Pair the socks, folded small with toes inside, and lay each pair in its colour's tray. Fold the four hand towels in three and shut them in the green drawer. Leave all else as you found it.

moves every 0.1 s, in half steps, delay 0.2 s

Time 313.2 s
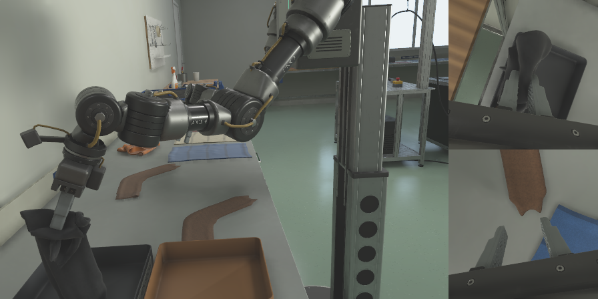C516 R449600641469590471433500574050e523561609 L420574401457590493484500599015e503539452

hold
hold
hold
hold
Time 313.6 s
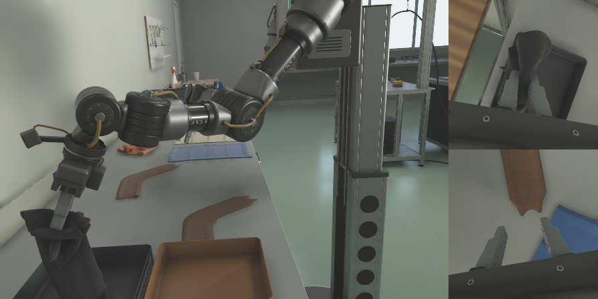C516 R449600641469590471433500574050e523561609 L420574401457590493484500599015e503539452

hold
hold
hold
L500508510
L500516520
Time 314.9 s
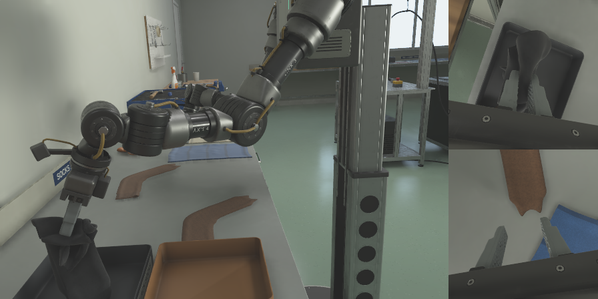C516 R449600641469591471433500574050e523561609 L420583410459591494485500599015e505543456

L500528528500500498500
L500528528e510510504
L498530528500500498500
L500532526
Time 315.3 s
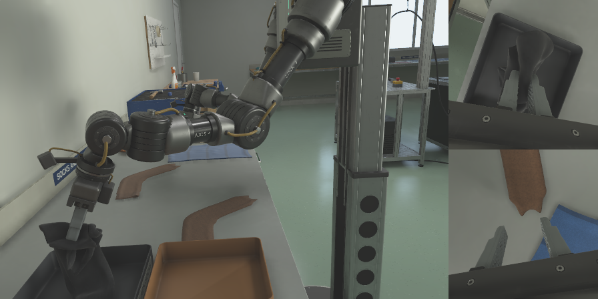C516 R449600641469590471433500574050e523561609 L420588416460591494485500599015e507545459

L500530528502500498500
L500532530
L500532530500500498500
L500534530500500498500
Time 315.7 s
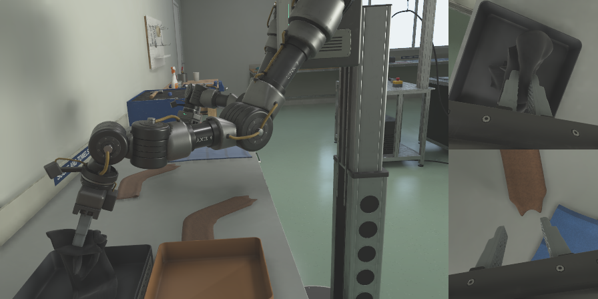C516 R449600641469591471433500574050e523560609 L419595421461592494484500599015e509547460

L500534530
L500532526500500498500
L500522518
L500508506
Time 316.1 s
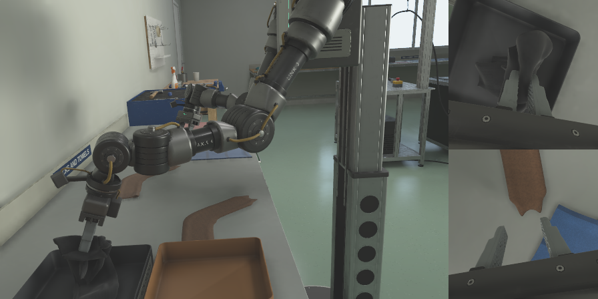C516 R449600641469590471433500574050e523560609 L419602427462592494484500599015e510549463

hold
hold
hold
hold
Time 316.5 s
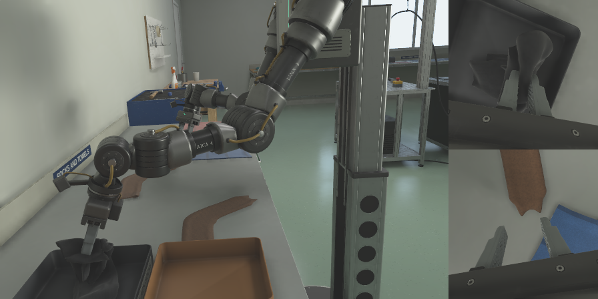C516 R449600641469590471433500574050e523560609 L419604429463593494485500599015e510549463

L500500500
L500504500
L502508500
L504510500
L504512500
L504512500
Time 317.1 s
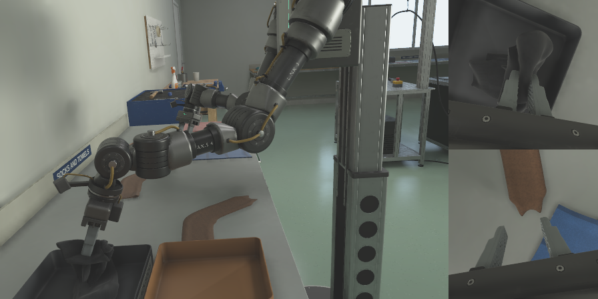C516 R449600641469590471433500574050e523560609 L419605429463593494485500599015e510549463

L504512500
L504510500502500498500
L504510498
L502510498
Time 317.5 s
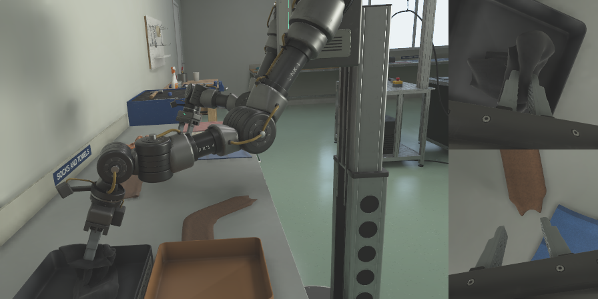C516 R449600641469590471433500574050e523560609 L420607429463593494485500599015e511550463

L504512498
L504512498
L504512498
L504512500
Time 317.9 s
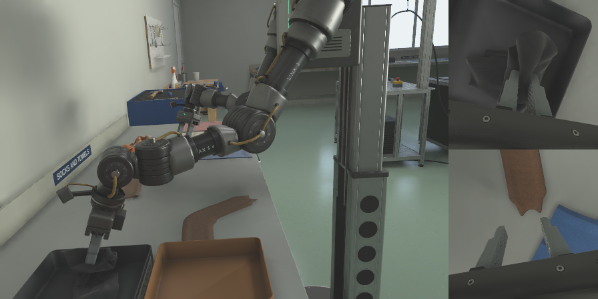C516 R449600641469590471433500574050e523560609 L421610428464593495485499599015e511549462

L504512500
L502510498500500498500
L502510496
L502510496
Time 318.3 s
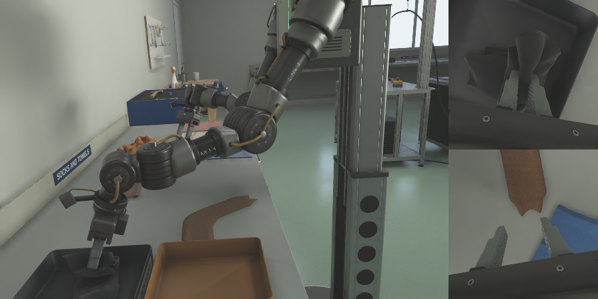C516 R449600641469590471433500574050e523560609 L422612428464593495484499599015e511550462

L504512498
L504510496
L504512496
L504510496
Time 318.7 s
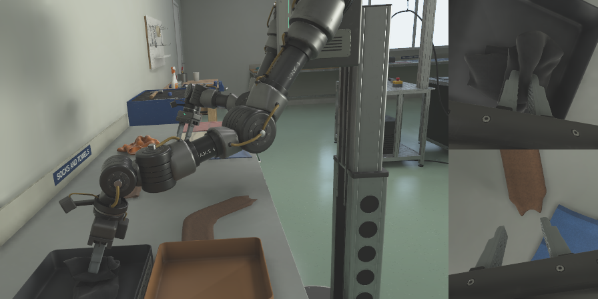C516 R449600641469590471433500574050e523560609 L422614427465593495484500599015e511549461

L504510494
L504510494500500498500
L502510494
L502508492
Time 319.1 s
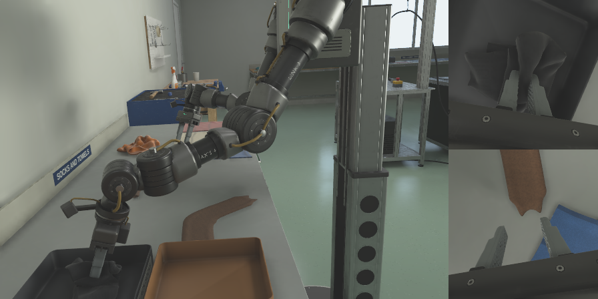C516 R449600641469590471433500574050e523560609 L423617426465594495485500599015e511549461

L504508492
L502508490
L502508490
L502506490
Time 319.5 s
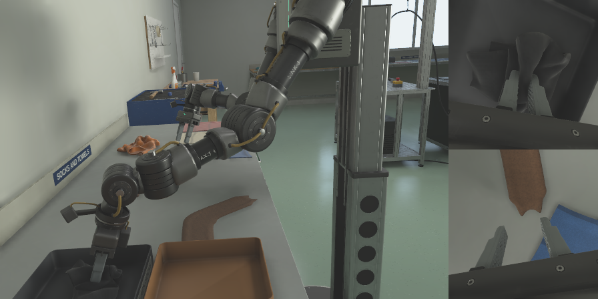C516 R449600641469590471433500574050e523560609 L423618425466594495485500599015e510548459

L502506492
L502506494500500498500
L502504496
hold
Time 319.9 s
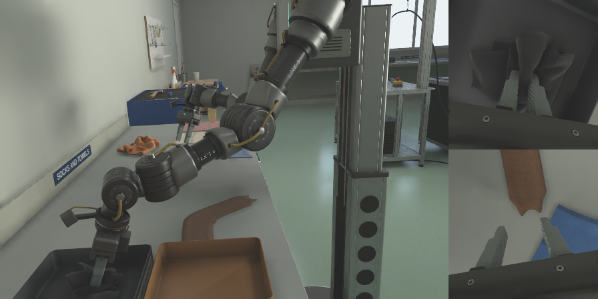C516 R449600641469590471433500574050e523560609 L424620423466594495484500599015e510547458

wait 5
L500504500
hold
hold
hold
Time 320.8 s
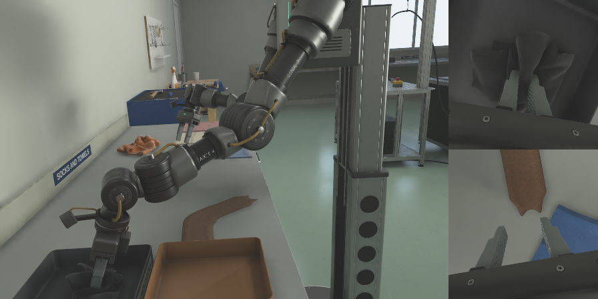C516 R449600641469590471433500574050e523560609 L424620423466594495484500599015e509546457

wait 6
L500504496500500500511
L500502490
L502502486500500500523
L502502486
L502502486500500500511
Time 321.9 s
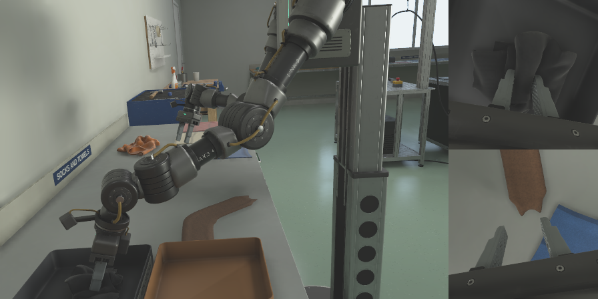C516 R449600641469590471433500574050e523560609 L424620422466594495484500599033e509546457

L502500486
L502500486500500500511
L502500486
L500500490
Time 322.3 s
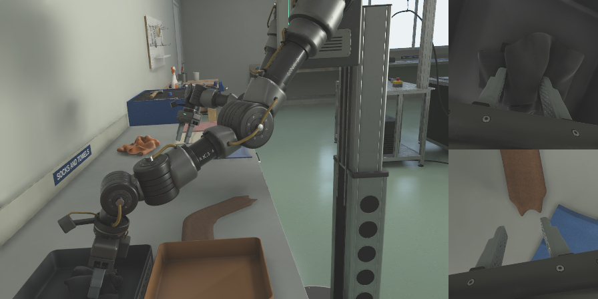C516 R449600641469590471433500574050e523560609 L424621419466594495484499599055e508545455

L500500494
hold
hold
L502474500498500502500
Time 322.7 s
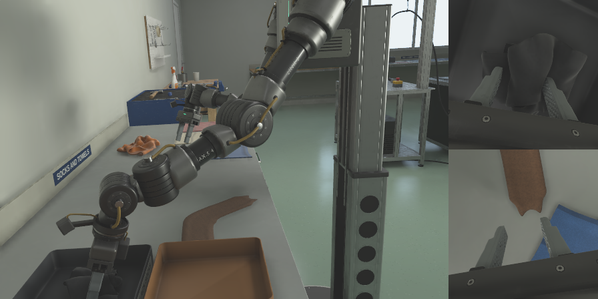C516 R449600641469590471433500574050e523560609 L425620417466594495484499599060e508543453

L504450500
L504438500498500504500
L502440500
L502450502500500502500
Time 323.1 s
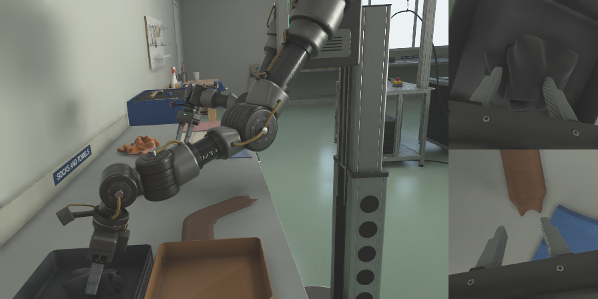C516 R449600641469591471433500574050e523561609 L425614417465594494484500599060e510546455

L500458500500500502497
L500470504
L500474510500502502496
L500478522500502502500
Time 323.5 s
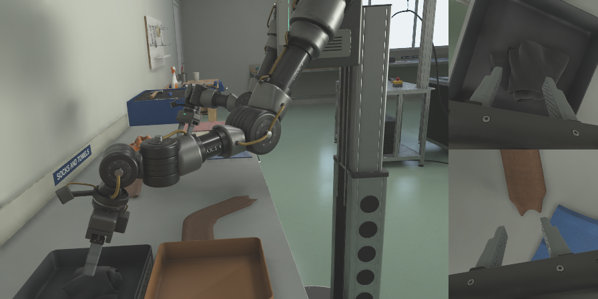C516 R449600641469590471433500574050e523560609 L425604417463593494485500599057e513549457

L498480530
L498482540500500502500
L498484548500502502496
L498486558
